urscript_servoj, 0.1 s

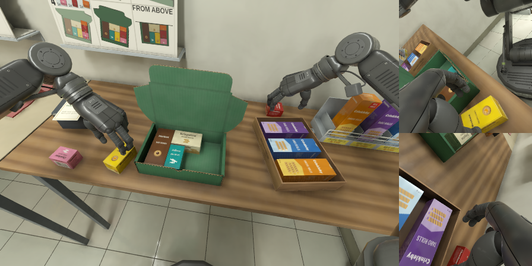R joints 77 84 -52 90 103 -79 -60, 466 -500 117, 14 -27 -95, 50 85 -17, 77, tips 15 1 125, 24 93 125, 7 93 126, -10 40 66, -21 39 59. L joints 96 22 -80 68 124 -96 -86, 504 59 88, -3 -2 -100, 71 70 -4, 61, tips 15 -9 124, 24 -84 126, 7 -85 126, -10 -40 66, -21 -39 60. Torso joints 184. Base. Head -22 39. Camera 153 -34 466, 61 -29 -73, -36 -93 6
servoj([1.3354, 1.4674, -0.9113, 1.5776, 1.7910, -1.3773, -1.0465]) # right
rq_move(50) # right
set_thumb([0.015, 0.001, 0.125]) # right
set_index([0.024, 0.093, 0.125]) # right
set_middle([0.007, 0.093, 0.126]) # right
set_ring([-0.010, 0.040, 0.066]) # right
set_little([-0.021, 0.039, 0.059]) # right
servoj([1.6830, 0.3826, -1.3973, 1.1834, 2.1568, -1.6711, -1.4936]) # left
rq_move(94) # left
set_thumb([0.015, -0.009, 0.124]) # left
set_index([0.024, -0.084, 0.126]) # left
set_middle([0.007, -0.085, 0.126]) # left
set_ring([-0.010, -0.040, 0.066]) # left
set_little([-0.021, -0.039, 0.060]) # left
set_torso([0.184])
set_base([0.000, 0.000, 0.0000])
set_head([-0.3783, 0.6752])

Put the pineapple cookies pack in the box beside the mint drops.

servoj([1.3951, 1.2936, -0.9489, 1.3112, 1.6357, -1.4143, -1.1764]) # right
rq_move(49) # right
set_little([-0.022, 0.039, 0.060]) # right
servoj([1.6824, 0.3844, -1.3971, 1.1852, 2.1569, -1.6698, -1.4926]) # left
set_middle([0.007, -0.084, 0.126]) # left
set_base([0.000, 0.000, 0.0003])
